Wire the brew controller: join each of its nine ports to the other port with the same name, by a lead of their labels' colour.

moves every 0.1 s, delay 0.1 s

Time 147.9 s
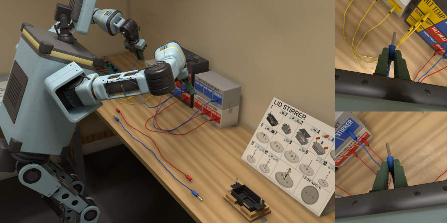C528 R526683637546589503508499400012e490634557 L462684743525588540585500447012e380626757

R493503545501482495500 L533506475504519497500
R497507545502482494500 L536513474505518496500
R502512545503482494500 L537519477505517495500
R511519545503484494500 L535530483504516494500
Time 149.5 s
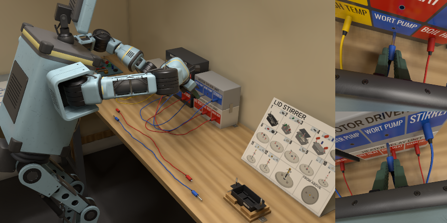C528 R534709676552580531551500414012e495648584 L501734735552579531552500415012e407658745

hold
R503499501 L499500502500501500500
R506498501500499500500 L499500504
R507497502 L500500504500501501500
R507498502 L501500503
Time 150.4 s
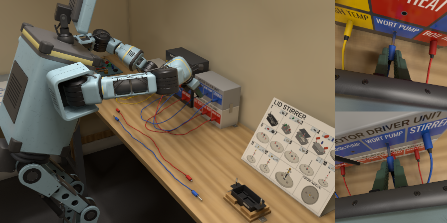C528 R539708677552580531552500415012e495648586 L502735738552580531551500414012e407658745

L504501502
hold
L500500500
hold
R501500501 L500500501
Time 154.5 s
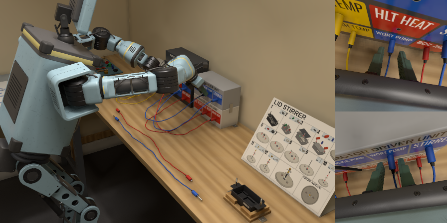C528 R543706680551580532552500415028e495648589 L503727738552580531551500414028e406654746

R493489494 L472458483500499501500
R491489489500501500500 L472463483500492501500
R490490481500503500500 L473472485500486500500
R489496469500508500500 L474486486500482500500
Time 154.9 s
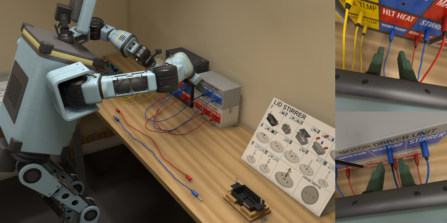C528 R540702677552580531552500414028e495645585 L491709731550580533555500416028e399642751

R489503458500513500500 L475497488500481501500
R490506455500516500500 L477504488500481501500e510497491
R492507456500518500500 L478506489500482500500e510498491
R492509456499519500500 L477507490500483500500
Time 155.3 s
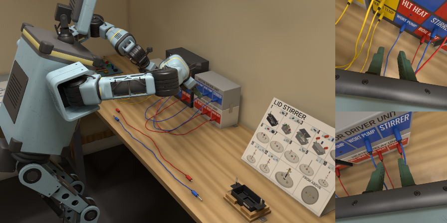C528 R535702661557579523537501407028e495644573 L480706726540580546575500434028e401639748

R492510456499520500500 L478507491500483500500
R492511456500520500500 L478509490500483501500
R493511456500519500500 L479509490500483501500
R493511456499519500500e496501480 L479509490500483500500
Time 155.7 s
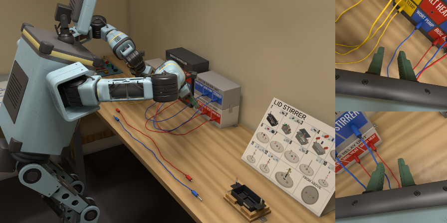C528 R531706642561579505508501400028e494646563 L470709722527579554590500456028e405640745

R493511456499519500500 L479509491500483500500
R493511457500519500500 L479510491500483500500
R493514456500519501500 L479511491500483501500
R494513457500519501500 L480510490500483501500e509503491
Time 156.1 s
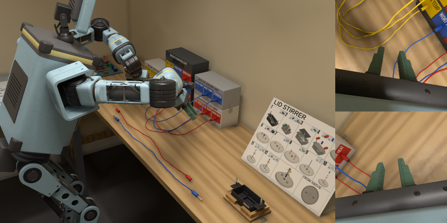C528 R528710623560579488480501402028e492647555 L461713718512579560598500480028e409643742

R494513457499520500500 L480511490501483500500e509498490
R493512457499520500500 L479511491501483500500e509495488
R493512457500519500500 L479510491500483500500e507495490
R493514457500519500500 L480511491500483500500e506500492
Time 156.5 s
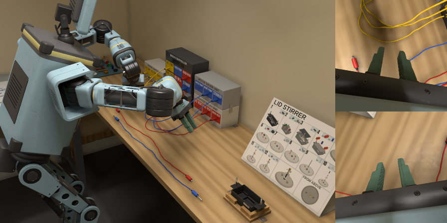C528 R525716604554579471452500412028e490651546 L452718714497579561600500506028e413643738

R493515457500519500500 L480513491500482501500e506503493
R494513458500519500500 L480512491500482501500e506500492
R494515457500519500500 L480513491500483500500e503504497
R494515457500519500500 L480513491500483500500e502509499
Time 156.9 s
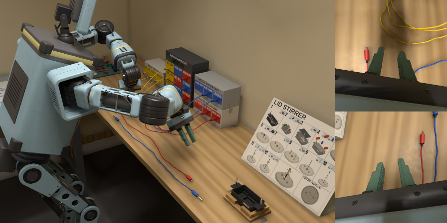C528 R522722585544579457429501429028e485654536 L443723710480579559595500532028e415644734

R494517458499518501500 L480515491500483500500e501514501
R494517460499515500500 L481515491500486500500
R495517464500510500500 L483516492499490500500
R496516472500505500500 L487515494
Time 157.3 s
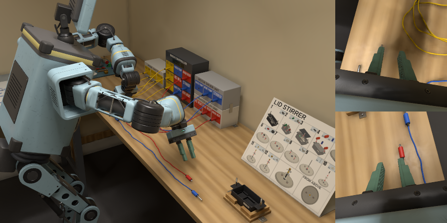C528 R520729566531579447413500450028e479657528 L434729706467579553585499553028e416649734

R498513482500502500500 L492512497500498501500
R499507492 L497507499
R500502498 L499503500500500500500
L500500500
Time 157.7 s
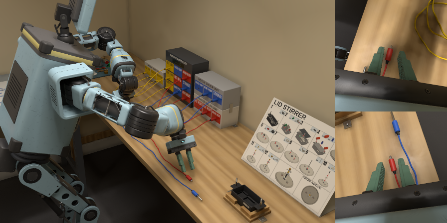C528 R518734558528579445411500455028e476658524 L430734704464578551582500558028e416652734

hold
hold
R500501500500500500497 L500501500500501500496
R501508500500497500500 L500508500500503500500
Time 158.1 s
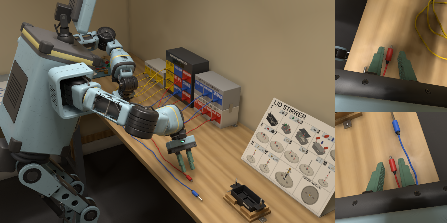C528 R518734558528579445411500454028e476658523 L430734704465579551582500557028e416652734

R501515499500494500500 L500515500499505500500
R501517498500495500500 L500516500499505500500
R501514499500497500500 L500514500
R501511500 L500511500500501500500
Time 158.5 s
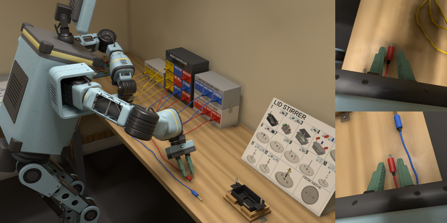C528 R519740557531579447414500449025e476659524 L430740704468579552585500552024e416655734

R500508500 L500508500
R500504500
hold
hold
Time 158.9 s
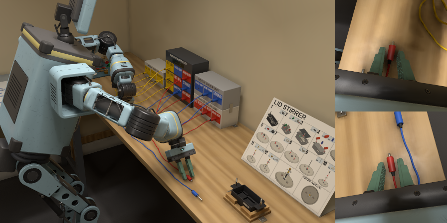C528 R519743557532579447414500448025e476660524 L430743704468579552586500552024e417658733

R500500500500500500475 L500500500500500500475
hold
hold
hold
hold
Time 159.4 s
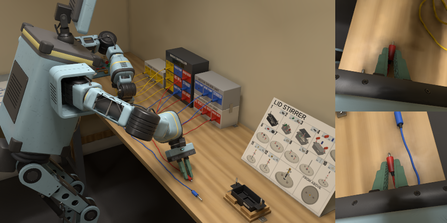C528 R519743557532579447414500448012e476660525 L430743704468579552586500552012e417658733

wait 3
R499489502 L501489499
R498477503500499500500 L502477497
R497465505501497500500 L503465495499502499500
R495458506502495501500 L503458494499505499500
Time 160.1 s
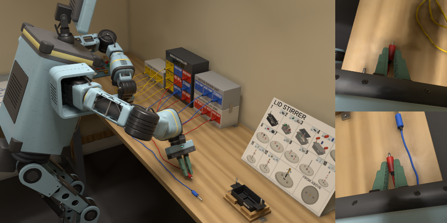C528 R518738558532579448415500448012e475659523 L431738703468579552586500552012e417655733

R495453512503491502500 L505453496497510498500
R495453518504486503500 L506453501496514498500e488465509
R497458530503483504500 L507458514495517498500e479465517
R498464541503482504500 L507464527496518499500
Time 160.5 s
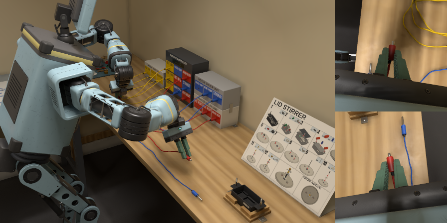C528 R516719563537582456423501437012e470656517 L433719702478582553592500539012e413641736

R500469548502482503500e519485519 L508469536496518499500
R500472550502483503500 L507473539496517499500
R501473551502484503500 L507474541497517499500
R501476551502484503500 L507475541498517500500
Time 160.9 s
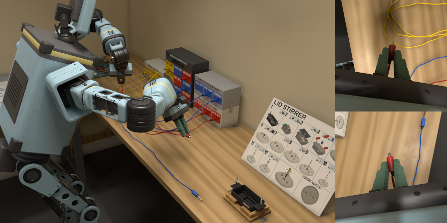C528 R516704583542585470442500418012e476650524 L436705716493586551599500514012e398631748

R501478551502483503500 L508477541498517500500
R501478552502483502500 L509478541497517500500
R500479553501483502500e516483535 L510479538498517500500e463495515
R499480553501483502500e514482537 L511480534499517500500
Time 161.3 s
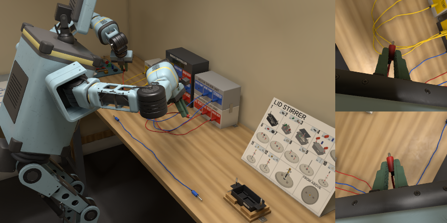C528 R517694605544588483464500407012e485644538 L440694734506588547599500488012e380628758

R499482554501483501500 L514481528499518500500
R498484554500482501500 L518483522499518500500
R496487555500482500500 L522486513500518500500
R495490555501482499500 L526490504501518500500
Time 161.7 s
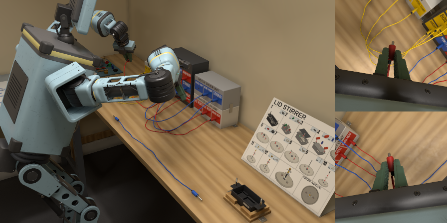C528 R516686629545589495490500401012e491638555 L446686747517589542593500463012e370627762

R493495556501482497500e505492540 L533494490503518499500
R491500555501482495500 L539498478503518497500e525496490
R492506555501482494500 L543504472504518497500e531497487
R495511554502482495500 L547508472504518496500
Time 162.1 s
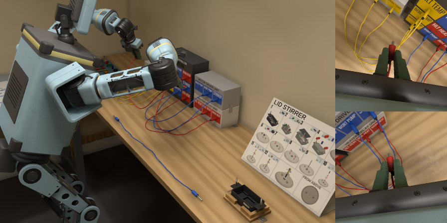C528 R513684653548587508517500401012e493634572 L460683743529588538579500439012e376627760

R500519552503483495500 L550515477504517495500
R505524548503485494500 L551519484504515495500
R510531542503488494500 L549525493504512495500
R515536537503490495500 L546530499503510495500
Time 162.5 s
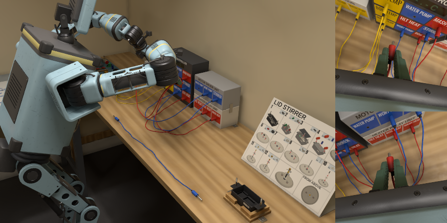C528 R513691676551583523541500409012e494639587 L481689733543583534562500421012e391630753

R518542529503493496500 L539537504502507496500
R519547522502496497500 L532542507501504497500
R518550516 L522541509
R518550512 L514536508e512519493
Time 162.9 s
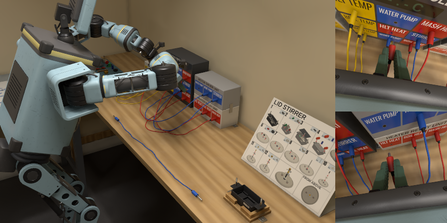C528 R519709690553579531551500414012e494650597 L498704734551580532552500415012e402641749

R517547508 L509527507
R515542506 L506520505
R512532505 L504513503500500500500
R509524504 L502509502
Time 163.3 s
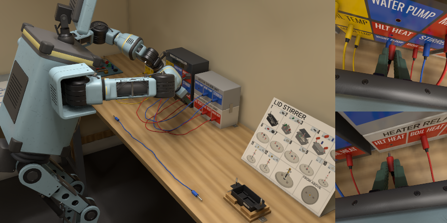C528 R526729694553579531551500414012e492662604 L503717737552579532552500415012e406648746

R505512502 L501504501
hold
R500500499
hold
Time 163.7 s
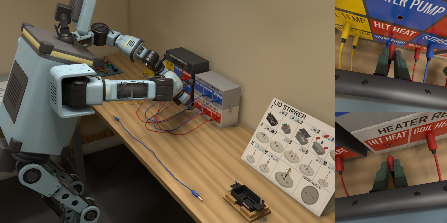C528 R529735695553579531551500414012e491666606 L504719737552579532552500415012e406650746

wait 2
R503499500 L501500502
R506499501500499501500 L502500504499501501500
R507499502 L502501504
R506499501500499501500 L503501504499500501500
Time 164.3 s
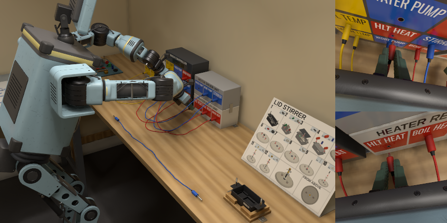C528 R530735695553579532552500414012e491666606 L504719738551580531552500414012e406650746

R505499502 L504500504
R506499503 L505499503
R506500504 L505500503
R505500503 L505500503
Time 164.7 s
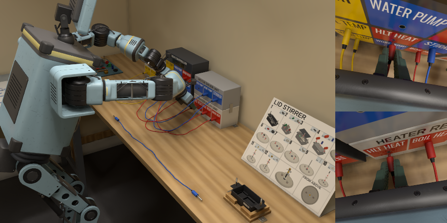C528 R532735696552579532552500415012e490666607 L506719740551581530552500414012e407651745

R504500502
hold
hold
hold
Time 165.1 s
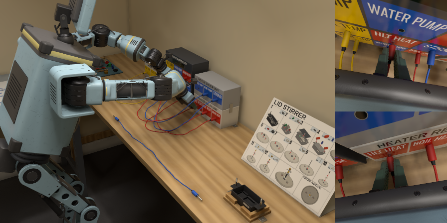C528 R533735697552580532552500415012e490666608 L506719740550581530552500414012e408651744

R506500503 L505500504
R509500505 L509500506
R512500506 L511501508
R514500507 L513501509501500499500
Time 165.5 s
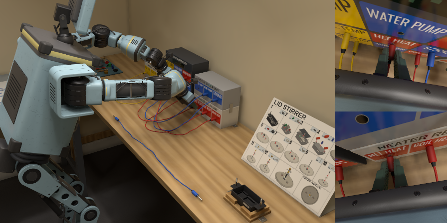C528 R534734697551580531552500415012e490666609 L507719741550581530552500414012e408652743

L511501508
hold
hold
R504500502 L504500503
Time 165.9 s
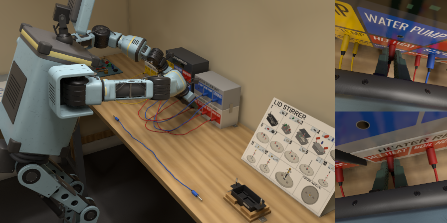C528 R535734697551581531552500415012e489667610 L508719741549582530552500414012e409652742

R499499499 L498500499
R498499499 L497500499
R498499499 L498499499
hold
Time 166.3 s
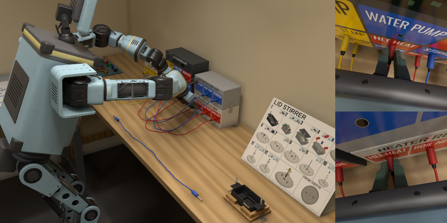C528 R535735697551580532552500415012e490666608 L508719741551581530551500414012e408651744

hold
R499499500 L499499500 B500500500
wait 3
R499499500500500500516 L499499500500500500516
hold
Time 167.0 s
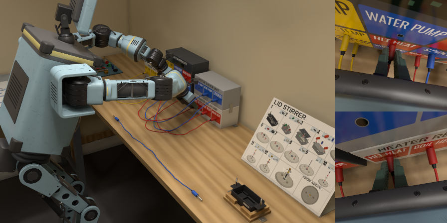C528 R535735697552579532552500415012e490666608 L508719741551581530551500414012e408651744

hold
hold
R499497498 L499499499
R493488494 L496494497
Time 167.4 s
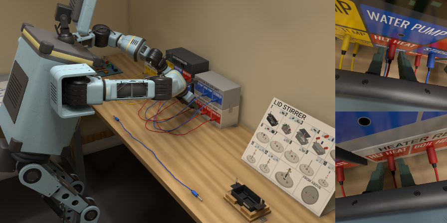C528 R534734697552579532552500415028e490666608 L507719741551581530552500414028e408651744

R486478490 L493488495
R480469487 L490483493
R476464485 L487480492
R473460483 L486477492
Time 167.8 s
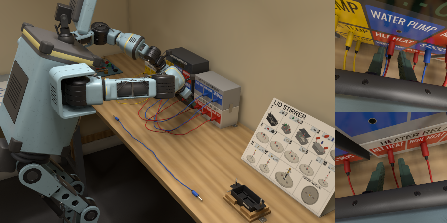C528 R529726694552579532552501415028e493660602 L505715739551581530552500414028e406648746

R473459478500501500500 L484478490500499500500
R476463471500504500500 L482482488500496500500
R481473462500508500500 L480488484500493500500
R489486451499513501500 L477495481500488500500
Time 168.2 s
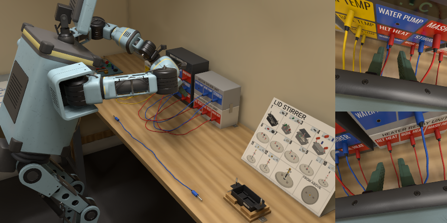C528 R518709684553579531550501413028e495650592 L498706735550580532554500416028e402641749

R496496444499517501500 L475501480500484500500
R500501442500518500500 L475506479500482501500
R502505441500519500500 L475508479500482501500
R502507441499519500500e498501464 L475508478500482500500
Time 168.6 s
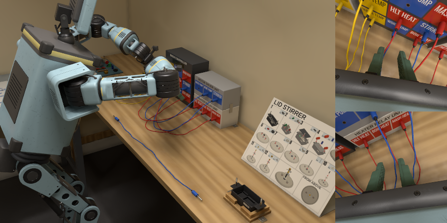C528 R515705662558579519530501405028e496648577 L487705727542580542571500429028e403639747

R503508441499519501500e496501466 L475508479500481500500e513500486
R503509442499519501500e494503465 L476509479500481501500e515501485
R504509442499519500500 L476509479501482500500e515503484
R504511443499519500500 L476512479500482500500
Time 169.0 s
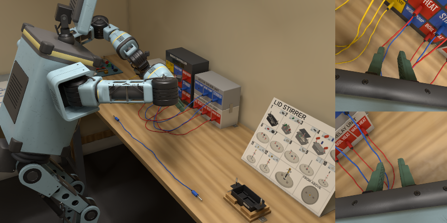C528 R515708637561579502502501400028e494648561 L476708718529580552587500451028e409639741

R505511443500519500500 L476511479500482500500
R505511443500519500500 L476510479500482501500
R505511443499519500500 L476511479500482501500e513508484
R505511444499519500500 L477511480500482500500e513498480
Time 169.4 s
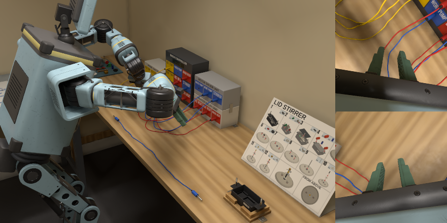C528 R517712612559579485474501403028e489652545 L466713708514580558597500476028e415643735

R504512444500518500500 L477512480501482500500e513491477
R505513445500518500500 L477512479500482501500e512494478
R505514445500518500500 L476512479500482501500e511503481
R506513446500518500500 L477512480500482500500e509501483
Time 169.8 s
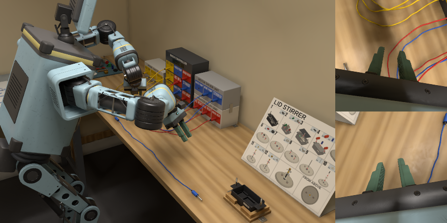C528 R519718587553579469449501414028e481655530 L456718699498579561600500503028e420642726

R505514445500518500500 L477513480500482500500e509504483
R506514445500519500500 L478513480500482500500e508510486
R506515446499518500500 L477514480500482501500
R506516448499517500500 L478514481500482501500
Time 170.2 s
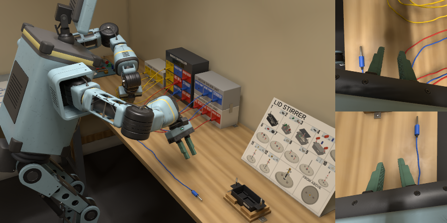C528 R522724563542579456427501432028e471657519 L445724691482579558595500530028e424644719

R506516450500515500500 L479515481500485500500
R505515455500510500500 L481515483500490500500
R504515463500506500500 L485514486500494500500
R503513474 L489513490500497500500
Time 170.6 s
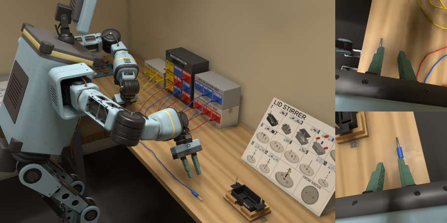C528 R524730541532579447414500449028e464658513 L436730683469579553587500550028e426651716

R502510484 L493510494
R501506493 L497506498
hold
hold
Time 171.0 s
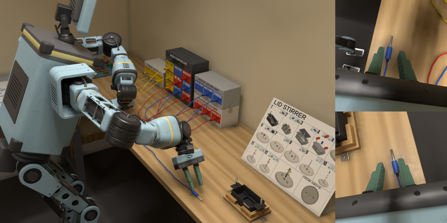C528 R525735533530579447413500451028e461658510 L433734680468579553585500552028e427654715

hold
hold
R497506500500498500497 L498508501500499500497
R495513500500497500500 L497515502
R496515500500497500500 L497517502
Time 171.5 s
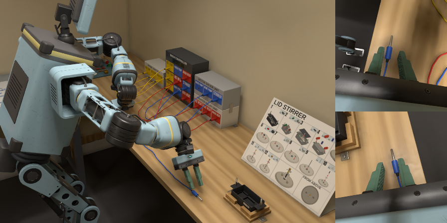C528 R524736533531579447414500450025e461658510 L433735680468579552585500553025e427655715

R498513500500498500500 L499514501
R499511500 L499511501
R500508500 L500508500
R500504500
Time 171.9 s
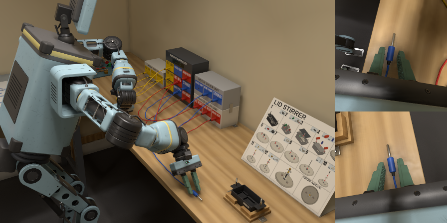C528 R523742533533579448415500447025e462659511 L432742680467579552585500553025e427659714

L500501500
hold
R500500500500500500475 L500500500500500501475
hold
